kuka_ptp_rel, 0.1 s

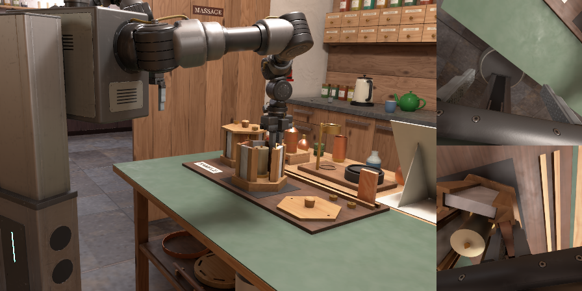R joints 102 38 -124 85 -64 11 72, 572 -366 932, 0 0 -100, 91 -43 0, 14. L joints 126 -4 -104 128 -55 18 -136, 316 -3 1076, 0 0 -100, 0 -100 0, 110. Torso joints 776. Base. Camera -670 -883 1252, 83 50 -23, 52 -85 3

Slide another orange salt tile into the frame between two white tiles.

R: PTP_REL {A1 0.03, A2 0.03, A3 0.01, A4 0.09, A5 -0.01, A6 -0.03, A7 0.05}
R: GRIP(29.7)
L: PTP_REL {A1 0.02, A2 0.00, A3 0.03, A4 0.05, A5 0.00, A6 -0.01, A7 0.06}
